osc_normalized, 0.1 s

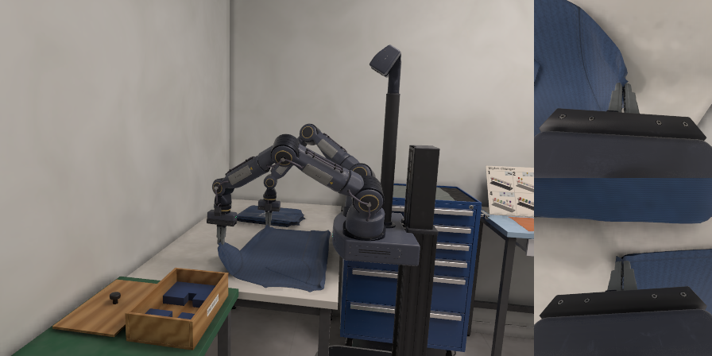R 518 -323 35, 4 0 -100, -100 0 -4, 2. L 616 186 97, 4 0 -100, 100 -1 4, 3. Base. Camera 164 1645 614, 18 -97 -17, -98 -19 2

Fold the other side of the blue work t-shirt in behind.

[-0.005, 0.000, 0.004, 0.003, -0.009, 0.001, 1.00, -0.047, -0.002, 0.042, -0.002, -0.015, 0.001, 0.98, 0.000, 0.000, 0.000]
